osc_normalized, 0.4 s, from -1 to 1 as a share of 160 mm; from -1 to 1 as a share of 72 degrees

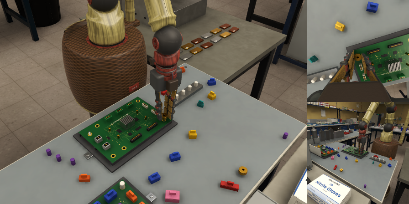R 508 -134 937, 0 0 -100, -26 -97 0, 23. Base. Camera 994 -690 1610, -53 55 -65, 71 70 1

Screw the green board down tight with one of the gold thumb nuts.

[-0.001, -0.002, 0.000, 0.001, 0.005, -0.700, 0.98, 0.000, 0.000, 0.000]
